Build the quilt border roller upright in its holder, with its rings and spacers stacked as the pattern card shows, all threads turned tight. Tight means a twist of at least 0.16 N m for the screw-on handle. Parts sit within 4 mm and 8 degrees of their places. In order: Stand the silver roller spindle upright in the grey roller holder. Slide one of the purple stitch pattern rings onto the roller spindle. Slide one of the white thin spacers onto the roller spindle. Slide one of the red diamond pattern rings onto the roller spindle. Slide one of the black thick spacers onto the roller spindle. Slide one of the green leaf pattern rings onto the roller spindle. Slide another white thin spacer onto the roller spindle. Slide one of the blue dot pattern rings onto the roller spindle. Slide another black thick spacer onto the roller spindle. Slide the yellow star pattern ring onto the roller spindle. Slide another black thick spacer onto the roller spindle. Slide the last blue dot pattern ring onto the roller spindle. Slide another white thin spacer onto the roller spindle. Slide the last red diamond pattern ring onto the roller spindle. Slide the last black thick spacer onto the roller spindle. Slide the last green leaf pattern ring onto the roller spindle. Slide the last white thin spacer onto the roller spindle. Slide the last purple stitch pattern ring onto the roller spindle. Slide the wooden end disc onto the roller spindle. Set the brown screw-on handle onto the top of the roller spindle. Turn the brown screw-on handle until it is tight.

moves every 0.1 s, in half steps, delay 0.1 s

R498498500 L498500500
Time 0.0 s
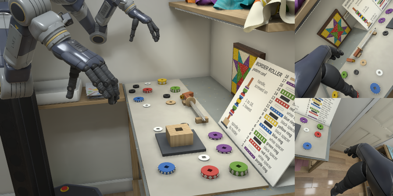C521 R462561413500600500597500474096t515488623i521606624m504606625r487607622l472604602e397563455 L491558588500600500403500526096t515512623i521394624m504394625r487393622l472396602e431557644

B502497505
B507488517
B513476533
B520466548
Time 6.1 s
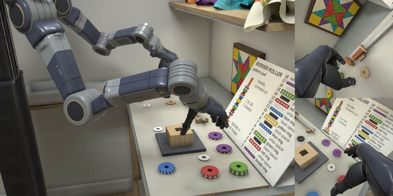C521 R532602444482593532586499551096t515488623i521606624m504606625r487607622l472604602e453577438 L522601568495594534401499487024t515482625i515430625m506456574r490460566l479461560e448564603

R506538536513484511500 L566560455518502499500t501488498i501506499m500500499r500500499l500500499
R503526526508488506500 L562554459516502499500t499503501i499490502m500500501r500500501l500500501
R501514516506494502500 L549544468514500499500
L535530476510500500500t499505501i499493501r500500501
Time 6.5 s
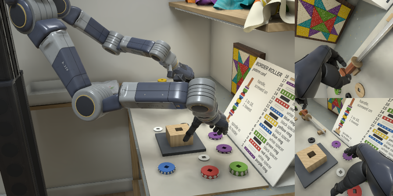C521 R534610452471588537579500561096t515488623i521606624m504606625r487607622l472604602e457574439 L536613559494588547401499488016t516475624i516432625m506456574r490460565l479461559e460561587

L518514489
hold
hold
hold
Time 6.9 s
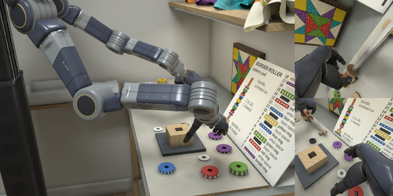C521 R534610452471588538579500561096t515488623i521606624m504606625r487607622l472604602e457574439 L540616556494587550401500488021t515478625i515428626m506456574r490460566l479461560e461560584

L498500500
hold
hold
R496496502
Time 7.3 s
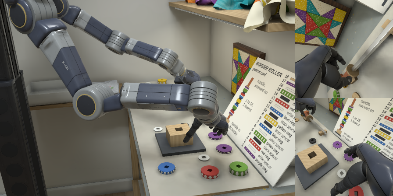C521 R534610452471588538580500561096t515488623i521606624m504606625r487607622l472604602e457574439 L540616556494587549401500488021t515478625i515428626m506456574r490460566l479461560e461560584

hold
hold
hold
L506514504
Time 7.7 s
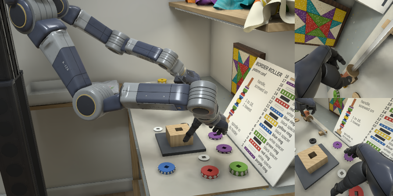C521 R534610452472588538580500561096t515488623i521606624m504606625r487607622l472604602e457575439 L540616556494587549401500488021t515478625i515428626m506456574r490460566l479461560e461560584

L512530503500498500500
L510536504
L506534502
L502530502
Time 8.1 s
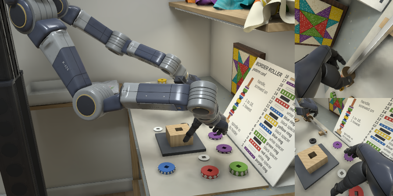C521 R534610452471588538580500561096t515488623i521606624m504606625r487607622l472604602e457575439 L542624557493587550401500487021t515478625i515428626m506456574r490460566l479461560e462561580

L498526502
hold
L498502502
L498498502
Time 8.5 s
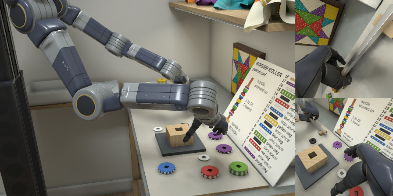C521 R534610452471588538580500561096t515488623i521606624m504606625r487607622l472604602e457575439 L542627557493587549401500487021t515478625i515428626m506456574r490460566l479461560e462561578

hold
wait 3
L496498502e506492500
Le506492500
hold
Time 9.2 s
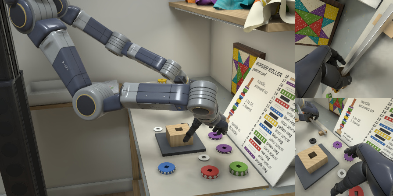C521 R534610452471588538580500561096t515488623i521606624m504606625r487607622l472604602e457574439 L542627557493587550401500487021t515478625i515428626m506456574r490460566l479461560e462561579

hold
Lt500493500i500505500
hold
Lt500494500i500506500
Lt500495500i500506500
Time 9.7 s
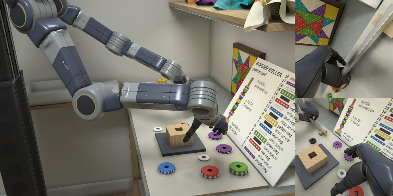C521 R534610452471588538580500561096t515488623i521606624m504606625r487607622l472604602e457574439 L542627557493587549401500487012t515472625i515433626m506456574r490460566l479461560e462561579

Lt500495500i500506500
Lt500495500i500506500
Lt500495500i500506500
Lt500495500i501506500
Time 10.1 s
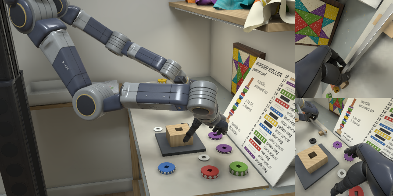C521 R534610452471588538580500561096t515488623i521606624m504606625r487607622l472604602e457574439 L542627557493587549401500487004t515467625i516439626m506456574r490460566l479461560e462561579

Lt500494500i501506500
Lt500496498i501505498
Lt501491496i502510496m500500498r500500498l500500498
Lt501485494i502515494m500500497r500500497
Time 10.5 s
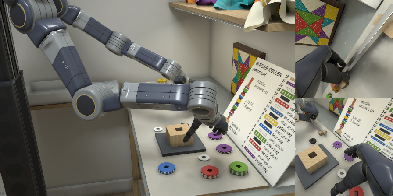C521 R534610452471588538580500561096t515488623i521606624m504606625r487607622l472604602e457574439 L542627557493587549401500487001t515465625i516442626m506456574r490460565l479461560e462561579

L498486502m500500497r500500497l501500497
L498466502t501485495m500500497r500500497
L496452494496500498500m500500497r500500497l501499497
L491446482488500499500m500500497r500500497
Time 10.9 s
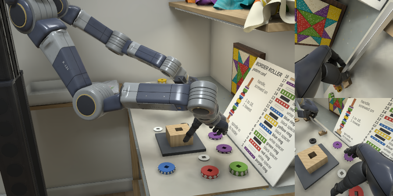C521 R534610452471588538580500561096t515488623i521606624m504606625r487607622l472604602e457574439 L542621556494587548401500487000t515464624i516443626m506456570r490460561l479460556e462560581

L487448469478500497500m500500497r500500497l500500498
L482456457468500495500m500500497r500499497l500500498
L480466449464500496500
L478468447464498496500m500500497r500499498l500499498
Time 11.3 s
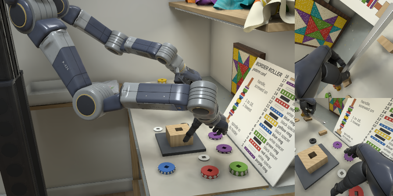C521 R534610452471588538580500561096t515488623i521606624m504606625r487607622l472604602e457574439 L539612546496596528401500487000t515464624i516443626m506456566r490459558l479460553e459561586

L480468447464498496500e489510513
L479470445464500496500
L479472445464500496500t502485495m500499498r499499499l500499499
L477472443462500494500
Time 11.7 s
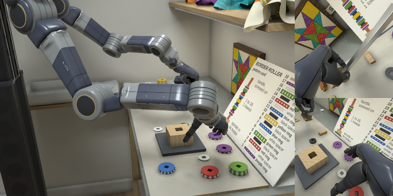C521 R534610452471588538580500561096t515488623i521606624m504606625r487607622l472604602e457575439 L535606533500600502401500486000t515464624i516443626m507456564r490459557l478459552e456565588

L477472443462500494500
L477472445464500496500
L477472443464500496500
L477474441464500496500e480518495
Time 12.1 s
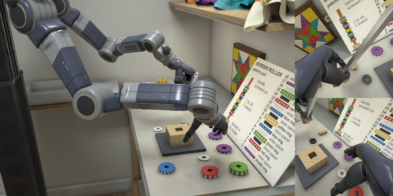C521 R534610452471588538580500561096t515488623i521606624m504606625r487607622l472604602e457575439 L531601521503597477401500486001t515464624i516443626m507455563r490458556l478458551e452569587

L477474441464500494500e480518495
L477474443464500494500e478520493
L477476443462500496500
L477478443462500496500
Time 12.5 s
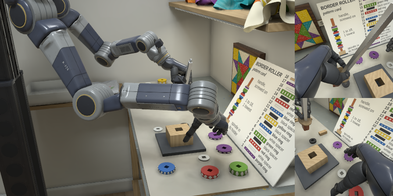C521 R534610452471588538580500561096t515488623i521606624m504606625r487607622l472604602e457574439 L527595505507585449401500486001t515464624i516443626m507455563r490458556l478458551e446574585

L477478445464500494500
L479480445464500494500
L480482447464500494500
L480484449464500496500
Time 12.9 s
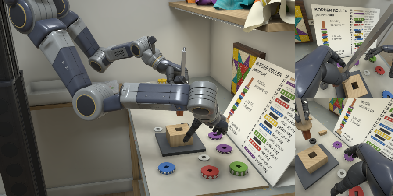C521 R534610452471588538580500561096t515488623i521606624m504606625r487607622l472604602e457574439 L522590492510568427401500486001t515464624i516443626m507455563r490458556l478458551e439580581

L482486455468500495500
L484492463474500495500
L489500476480500497500
L493510488488500499500
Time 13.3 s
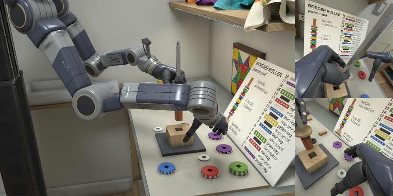C521 R534610452471588538580500561096t515488623i521606624m504606625r487607622l472604602e457574439 L520588483512552415401500486001t515464624i516443626m507455563r490458556l478458551e434583578

L496514496
L498514500
L498516502e502498504
L496516502
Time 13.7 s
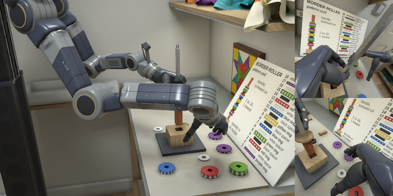C521 R534610452471588538580500561096t515488623i521606624m504606625r487607622l472604602e457574439 L520592482512550414401500486001t515464624i516443626m507455563r490458556l478458551e433583577

L498512502
Lt503486495r500499499
hold
hold
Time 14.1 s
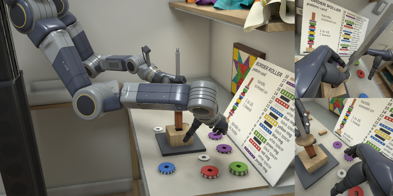C521 R534610452471588538580500561096t515488623i521606624m504606625r487607622l472604602e457574439 L520594482512550414401500486000t515464624i516443626m507455563r490457556l478458551e433584578

L498500502500498500500
L498502504500496500500
L498502504500496500500
L498502504500496500500
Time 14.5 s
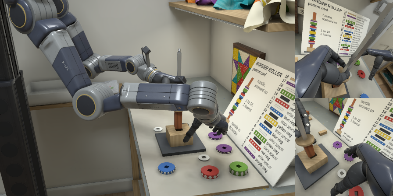C521 R534610452471588538580500561096t515488623i521606624m504606625r487607622l472604602e457574439 L520594482514550415401500484000t516464624i516443626m507455563r490457556l478458551e432584577

L498504502
L496506500
L496506502
L498506502
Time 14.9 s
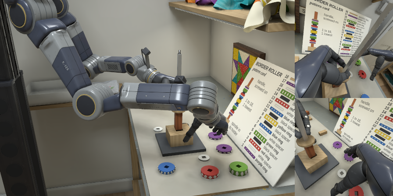C521 R534610452471588538580500561096t515488623i521606624m504606625r487607622l472604602e457574439 L520596482514550415401499483000t516464624i516443626m507455563r490457556l478458551e431585576

L498508502
L498510502
L496508502500500500500
L496508500
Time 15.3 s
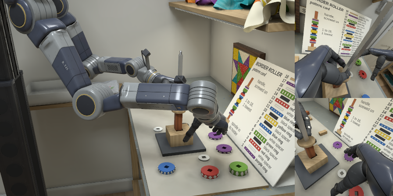C521 R533610452471588538580500561096t515488623i521606624m504606625r487607622l472604602e457574439 L520596483515550415401500483000t517464624i516443626m507455563r490457556l478458551e431585576

hold
hold
L496502500
L496496502
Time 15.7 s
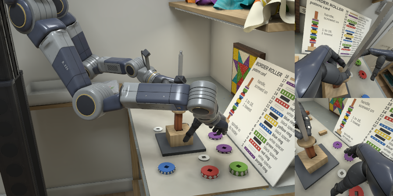C521 R534610452471588538580500561096t515488623i521606624m504606625r487607622l472604602e457574439 L520596483515550415401500483000t517464624i516442626m507455563r490457556l478458551e431585576

L496490502
L498486502
hold
hold
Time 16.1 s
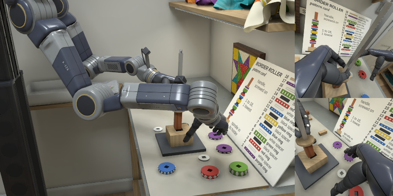C521 R534610452471588538580500561096t515488623i521606624m504606625r487607622l472604602e457574439 L520595483514550415401500483000t516464624i516442626m507455563r490457556l478458551e431585576

hold
L502498500
L506498500
L504502500
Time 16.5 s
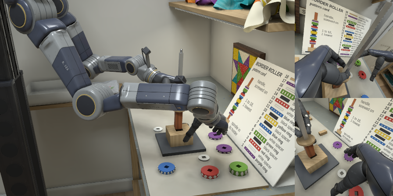C521 R534610452471588538580500561096t515488623i521606624m504606625r487607622l472604602e457574439 L521595483515550415401500483000t516464624i516442626m507455563r490457556l478458551e431584576

L498504502t501487496i503515494
L496506502
L496508502
L498508502
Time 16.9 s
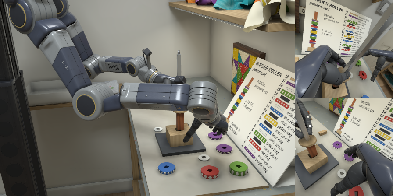C521 R534610452471588538580500561096t515488623i521606624m504606625r487607622l472604602e457574439 L521596482515550415401500483001t516465624i517443625m507455563r490457556l478458551e432584576

L498510502
hold
hold
hold
L498502502
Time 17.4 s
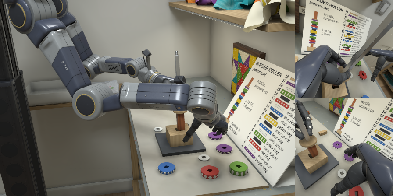C521 R533610452472588538580500561096t515488623i521606624m504606625r487607622l472604602e457574439 L521596482515550414401500483001t517465624i517444625m507455563r490457556l478458551e431584576

L498496502
L498490502
L496486502
hold
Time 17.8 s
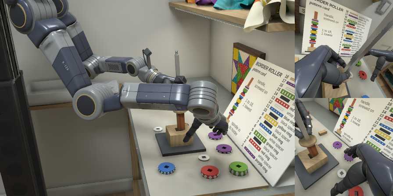C521 R534610452471588538580500561096t515488623i521606624m504606625r487607622l472604602e457574439 L521595482514550415401500483001t515465624i517444625m507455563r490457556l478458551e432584576

hold
hold
Lt502485495i501513495
hold
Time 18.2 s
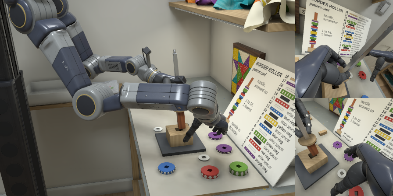C521 R534610452471588538580500561096t515488623i521606624m504606625r487607622l472604602e457574439 L521595483515550415401500483001t515465624i517443625m507455563r490457556l478458551e432584576

L490496500
L484496501500500502500
L488496501
hold
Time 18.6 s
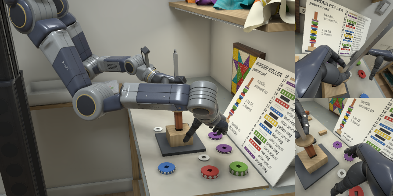C521 R534610452471588538580500561096t515488623i521606624m504606625r487607622l472604602e457574439 L519594482514550415401499483001t515465624i516443625m507455563r490457556l478458551e430585576

Lt503485495
hold
hold
L498500502500502500500
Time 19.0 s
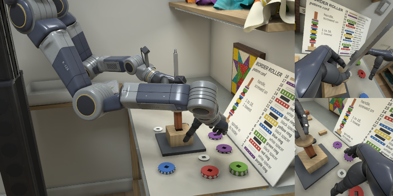C521 R534610452471588538580500561096t515488623i521606624m504606625r487607622l472604602e457574439 L519594482514551415401499483001t515465624i516443625m507455563r490457556l478458551e431585576

L500500502498506500500
L502500504498506500500
L502500504500506500500
L500502502
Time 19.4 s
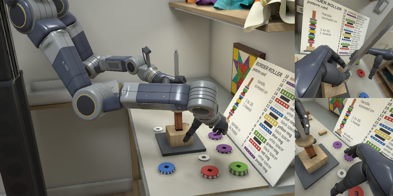C521 R534610452471588538580500561096t515488623i521606624m504606625r487607622l472604602e457574439 L520595482510550414401498487001t515465624i516443625m507455563r490457556l478458551e433584578

L498504500e510494508
L496508500e506496506
L498508502e502500502
L498508502
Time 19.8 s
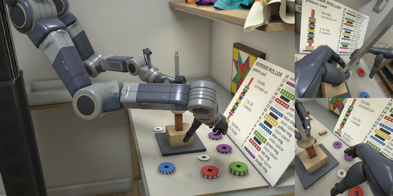C521 R534610452471588538580500561096t515488623i521606624m504606625r487607622l472604602e457574439 L520597482510550414401498488001t515465624i516443625m507455563r490457556l478458551e433583578

L498506502
hold
L496500502
hold
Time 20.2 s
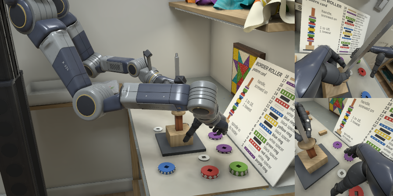C521 R534610452471588538580500561096t515488623i521606624m504606625r487607622l472604602e457575439 L520598482510550414401498488001t515465624i516443625m507455563r490457556l478458551e433584578

hold
L498514502500500502500
L500528502
L500534500
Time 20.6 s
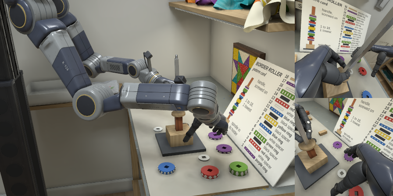C521 R534610452471588538580500561096t515488623i521606624m504606625r487607622l472604602e457575439 L520601482509550414401497488001t515465624i516443625m507455563r490457556l478458551e433584578

L498534502
L496526502
L498516502
L498506502
